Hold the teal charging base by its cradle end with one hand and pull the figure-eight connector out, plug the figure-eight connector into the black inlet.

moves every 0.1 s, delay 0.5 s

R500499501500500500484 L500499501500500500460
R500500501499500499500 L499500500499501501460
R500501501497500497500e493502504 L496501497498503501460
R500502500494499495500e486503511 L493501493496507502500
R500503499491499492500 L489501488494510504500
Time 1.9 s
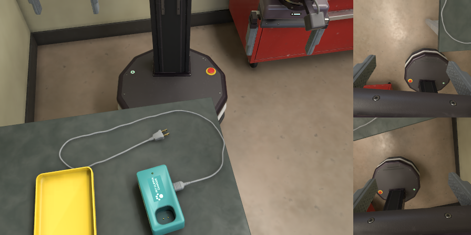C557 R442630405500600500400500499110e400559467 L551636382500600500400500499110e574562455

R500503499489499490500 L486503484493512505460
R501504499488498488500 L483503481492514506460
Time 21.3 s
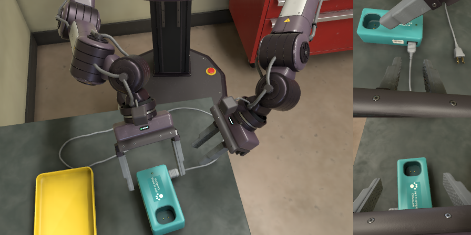C557 R490670326522572434405500469094e438658430 L510676345433571478469500595033e577621439

hold
hold
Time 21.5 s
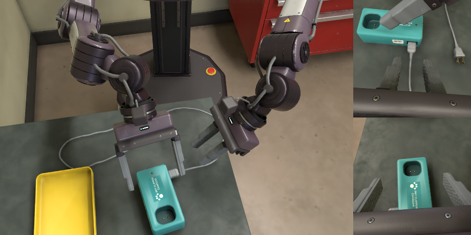C557 R490670326522572434405500469094e438658430 L510676345433571478469500595033e577621439

hold
hold
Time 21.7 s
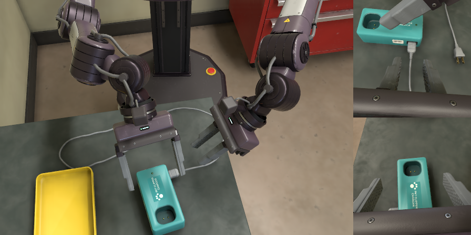C557 R490670326522572434405500469094e438658430 L510676345433571478469500595033e577621439

hold
hold
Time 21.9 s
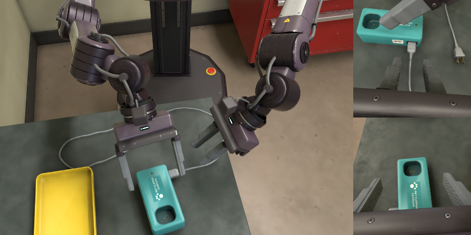C557 R490670326522572434405500469094e438658430 L510676345433571478469500595033e577621439

done
